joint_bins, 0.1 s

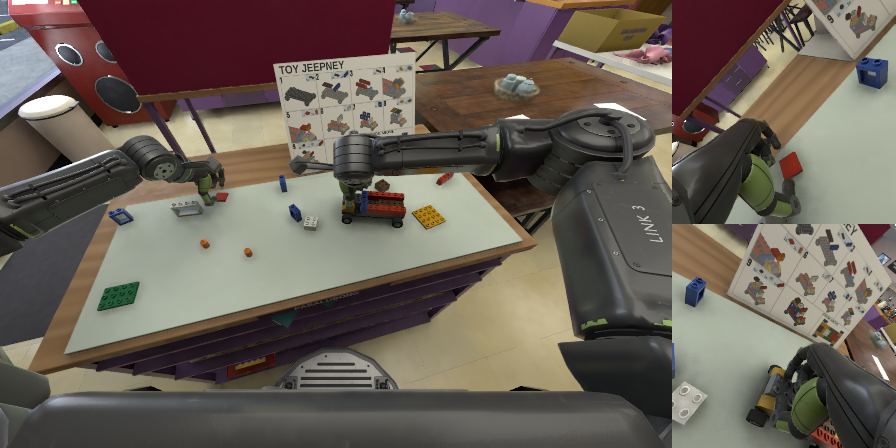R joints 97 21 -101 104 56 -84 93, 506 -35 61, 0 -6 -100, 99 -10 1, 13, tips 17 27 107, 18 66 107, 6 44 68, -10 41 61, -22 40 55. L joints 80 63 -87 97 62 -55 41, 557 334 24, 0 0 -100, -100 1 0, 29, tips 16 -17 107, 16 -77 108, 6 -44 74, -10 -40 66, -22 -39 60. Torso joints 275. Base. Head 0 52. Camera 97 2 477, 61 0 -79, 0 -100 0

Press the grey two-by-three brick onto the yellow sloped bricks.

128 128 128 128 128 128 128 36 128 128 128 128 128 128 128 128 128 128 128 128 128 128 130 128 128 128 128 128 128 128 78 128 128 128 128 128 128 128 128 128 128 128 128 128 128 128 128 128 128 128 128 128
